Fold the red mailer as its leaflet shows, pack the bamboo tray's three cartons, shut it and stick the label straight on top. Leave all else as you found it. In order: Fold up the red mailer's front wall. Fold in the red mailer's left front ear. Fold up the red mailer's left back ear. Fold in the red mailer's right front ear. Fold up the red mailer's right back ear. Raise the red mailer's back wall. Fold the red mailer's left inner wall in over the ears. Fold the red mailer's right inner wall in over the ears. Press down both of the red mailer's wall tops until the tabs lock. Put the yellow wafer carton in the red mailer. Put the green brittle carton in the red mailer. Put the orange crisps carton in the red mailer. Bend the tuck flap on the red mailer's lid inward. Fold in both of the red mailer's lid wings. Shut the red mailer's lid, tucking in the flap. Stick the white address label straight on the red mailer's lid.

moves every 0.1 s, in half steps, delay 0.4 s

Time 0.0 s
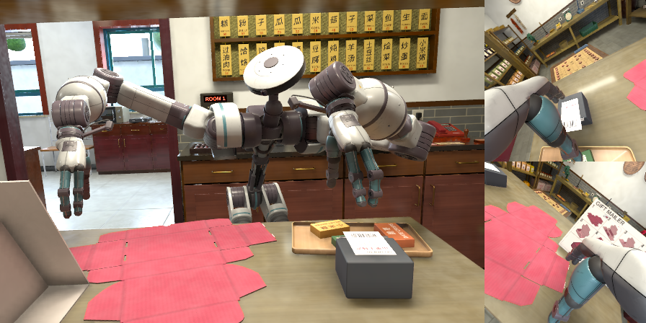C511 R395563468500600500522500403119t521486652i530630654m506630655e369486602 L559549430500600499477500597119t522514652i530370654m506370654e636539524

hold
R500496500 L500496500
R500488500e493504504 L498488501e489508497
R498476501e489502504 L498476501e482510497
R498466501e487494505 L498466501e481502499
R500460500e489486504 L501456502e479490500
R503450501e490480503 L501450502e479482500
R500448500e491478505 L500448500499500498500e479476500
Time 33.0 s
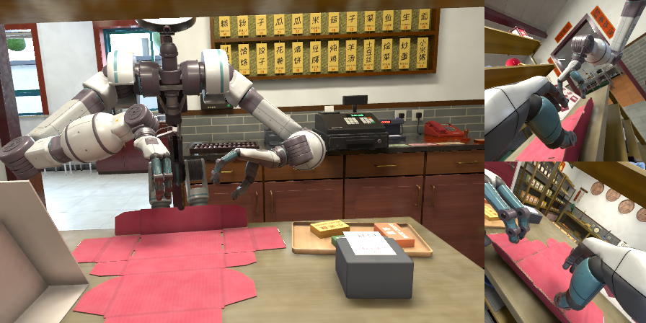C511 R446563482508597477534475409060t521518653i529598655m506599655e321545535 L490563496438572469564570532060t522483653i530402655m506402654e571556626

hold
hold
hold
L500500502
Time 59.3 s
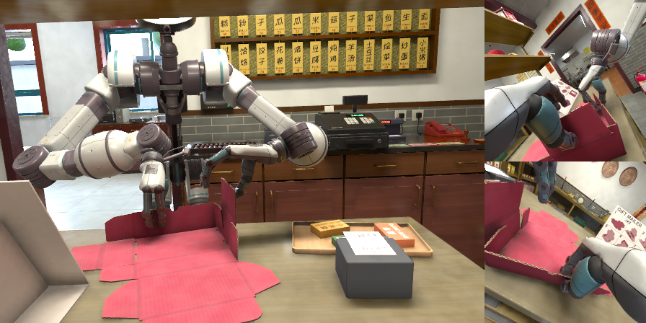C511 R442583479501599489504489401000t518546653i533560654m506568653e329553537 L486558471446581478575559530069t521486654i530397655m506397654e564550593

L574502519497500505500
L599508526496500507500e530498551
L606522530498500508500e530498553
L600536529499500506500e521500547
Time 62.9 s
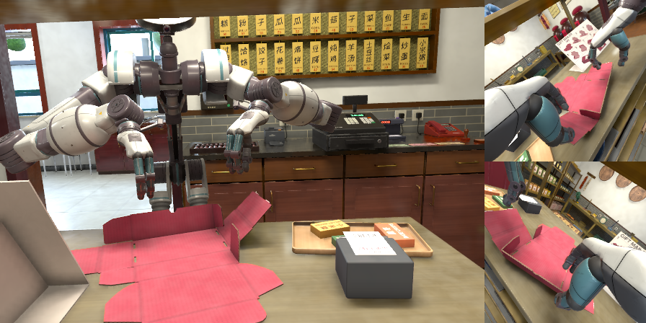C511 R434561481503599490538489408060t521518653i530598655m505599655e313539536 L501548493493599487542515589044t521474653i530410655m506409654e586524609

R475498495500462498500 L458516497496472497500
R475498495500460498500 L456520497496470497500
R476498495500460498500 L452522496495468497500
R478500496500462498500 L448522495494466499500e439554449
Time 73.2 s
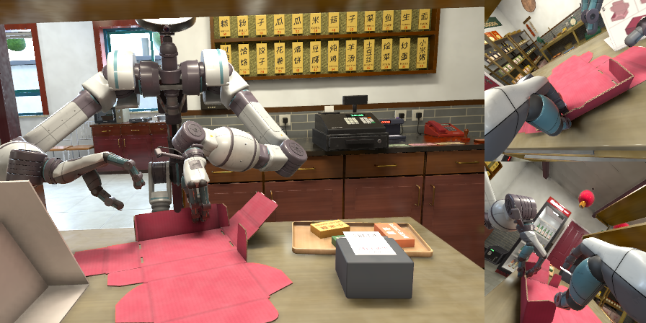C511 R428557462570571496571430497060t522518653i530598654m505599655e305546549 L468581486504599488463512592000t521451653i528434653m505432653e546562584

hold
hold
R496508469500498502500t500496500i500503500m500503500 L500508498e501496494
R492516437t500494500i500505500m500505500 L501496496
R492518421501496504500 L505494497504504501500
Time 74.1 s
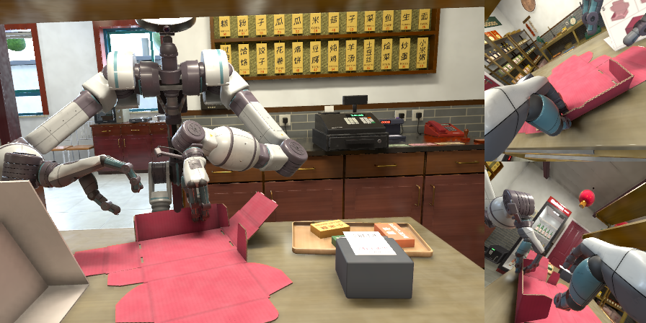C511 R428559455570571497571430498065t522515653i530601655m505601655e309546545 L469581486504599489463511592000t521451653i528434653m505432653e546561583

R493520427501496506500 L510504500502514502500
R491520427501498506500 L506516501
R491518433499498506500 L502526502
R492510458499498506500 L500522502i501516493m501505497
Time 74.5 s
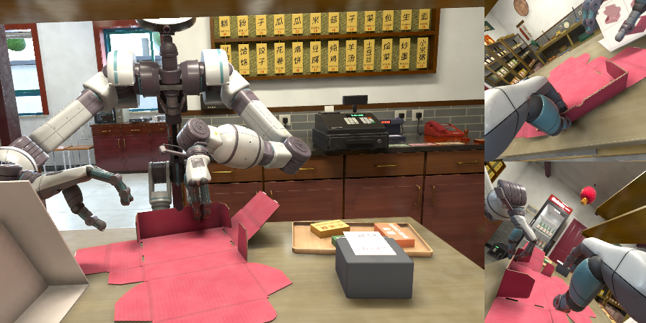C511 R425563440568574500574432500070t522513653i530603654m505603654e320543535 L470580486503599489472511595000t521451653i528433654m505433653e550558585

R497506483
hold
hold
hold
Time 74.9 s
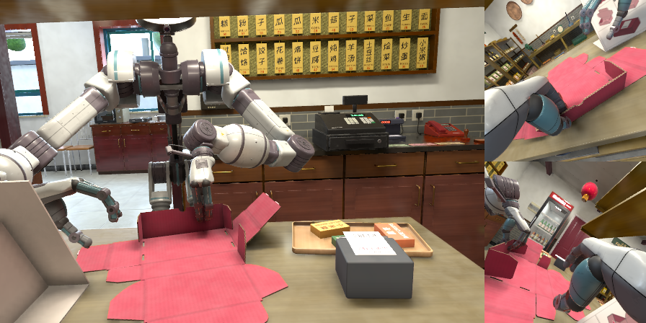C511 R423566425566575502575434502070t522513653i530603654m505603654e334538524 L472581486502599489478511597000t521451653i528433654m505433653e553558588

hold
R515530489e518502491 L501494496500494510500
R528556481e542504484 L503470495498486522500
R533560480e552506484 L508452491496482528500
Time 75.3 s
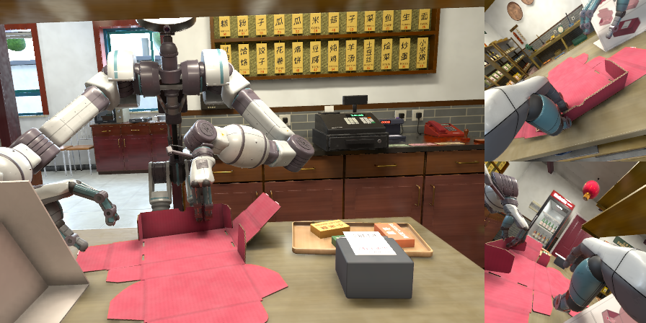C511 R423566423564577502577436503070t522513653i530603654m505603654e336537522 L472581486502599489478511597000t522451653i531433653m506433652e553558588

R526538485e543500488 L507446495496482528500
R513522495e526500493 L504456499498484522500
R504512499e510500500 L502468500497488516500
R502504500 L500480500498494510500
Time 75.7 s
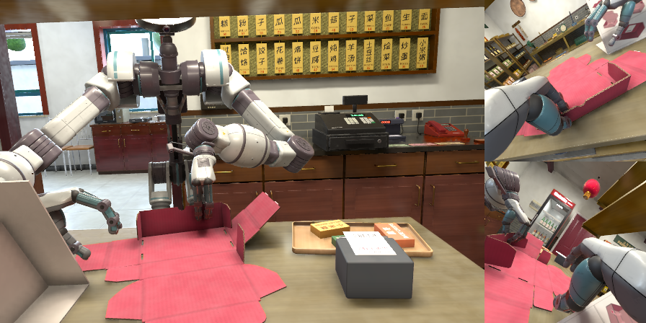C511 R425573422564577502577436502070t522513653i530603654m505603654e340538521 L472579486495599488472510596000t522451653i531433654m506432653e553559589

R512504502 Li498515494m500508497
R531504508
R546502514
R552500515
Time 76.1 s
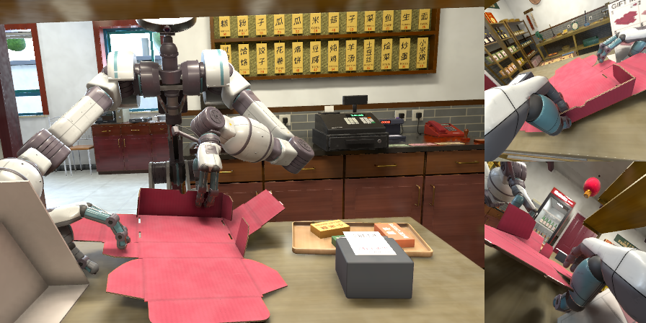C511 R429578419564577502577436502070t522513653i530603654m505603654e347538519 L472569485481597484460507592000t522450653i531434653m506431653e553560590

R547498512 L500504500500500498500
R527500508 L498512500502498490500
R509502504 L496524499506498481500
L492532498507500475500e484492468
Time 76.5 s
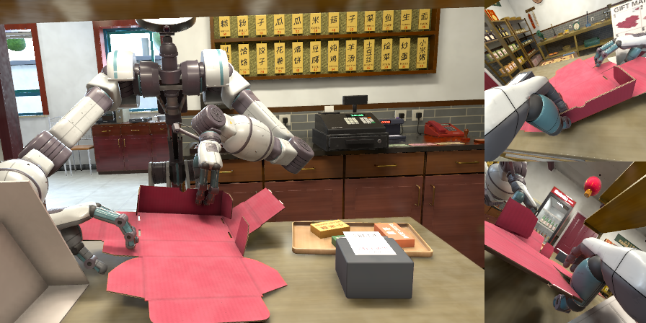C511 R435578421564577502577436502070t522513653i530603654m505603654e348539519 L472568485479597484460507591000t521450653i529434654m505431653e553560591

L492538498508500473500
L496542499507500477500m501509495
L498542500506500483500
L500540500
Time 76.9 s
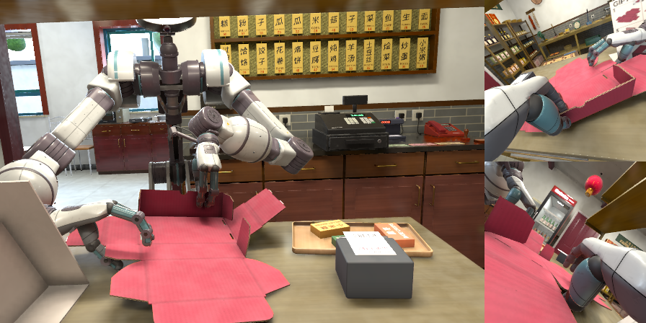C511 R441578423564577502577436502070t522513653i530603654m505603654e349541520 L473571485486598485460508591000t521450653i529434654m505431653e552560588

Rt500501500 L500538502
L500528502
L502526500m500506498
hold
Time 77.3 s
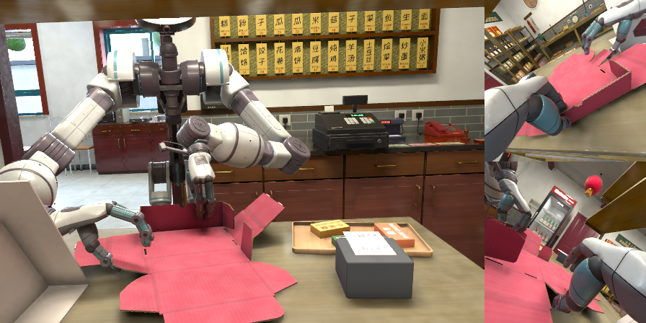C511 R441578423564577502577436502071t521512653i530603654m505603654e350541520 L472579484503599490461510592000t521451653i529434654m506432653e548559584

hold
hold
Rt500502500
hold
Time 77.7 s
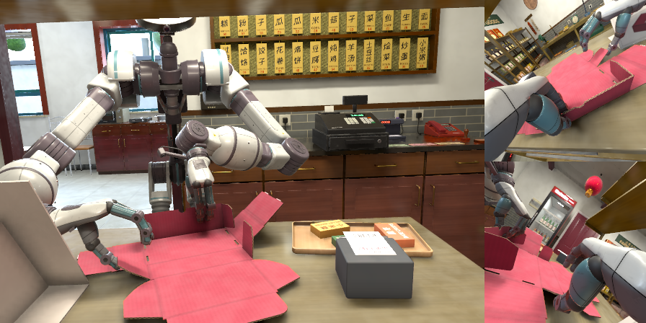C511 R441578423564577502577436503071t521512653i530603654m505603654e350541520 L472581485504599489461512591000t521451653i529434654m506432652e548560585

R501500494
hold
hold
hold
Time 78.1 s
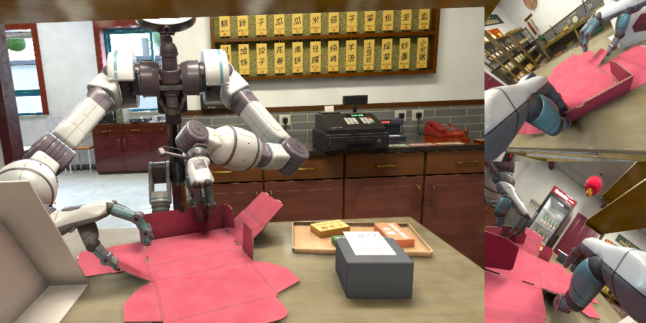C511 R441578423564577502577436503071t521512653i530603654m505603654e350541520 L472581485504599489461511592000t521451653i529434654m505432652e548560584

R537484487500492508500
R573468480499484516500e576438450
R588462489498486518500e564442458
R572478507498494518500e524470481
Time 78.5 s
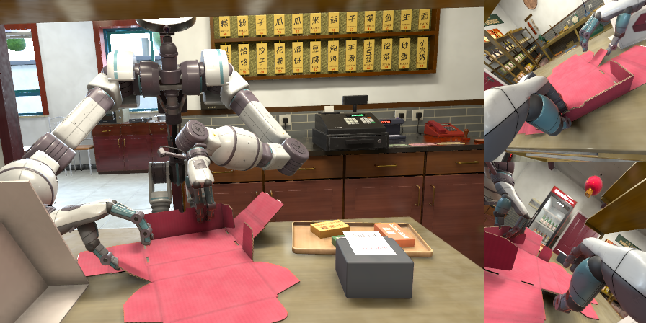C511 R441578423564577502577436503070t521513653i530603654m505603654e350541520 L472581485504599489461511592000t521451653i529434654m505432652e548560584

R563494519499498516500
R561498519497500516500t501502500
R566518518499500516500
R562534515499500514500
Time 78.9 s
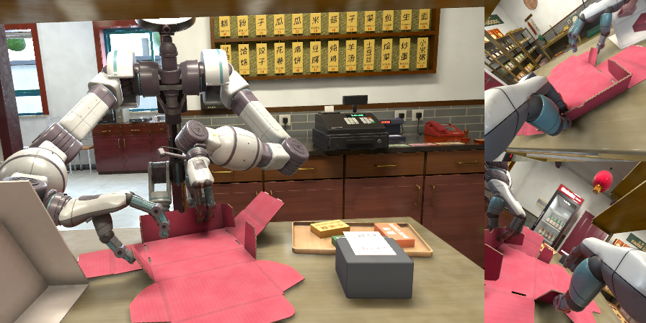C511 R452573421557582506581442509070t521513653i530603654m505603654e360532513 L472581485504599489461512591000t521451653i529434654m505433652e547560584

R552548513500500510500
R537550508499502506500t500501500
R522536504
R506512499
